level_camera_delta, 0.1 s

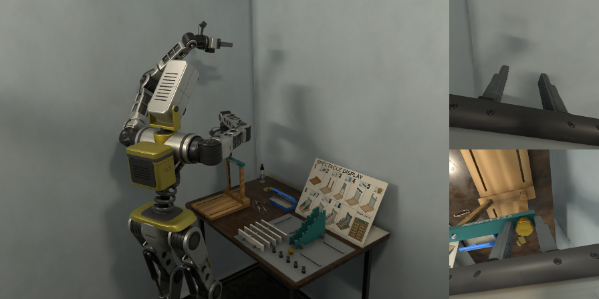R -27 749 2049, 0 100 0, -57 0 82, 33. L 1 169 2029, 82 17 55, 55 0 -83, 48. Base. Camera 1018, -2 33 94, 100 6 0

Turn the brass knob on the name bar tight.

R500500500500500500467 L500500500 B500500500
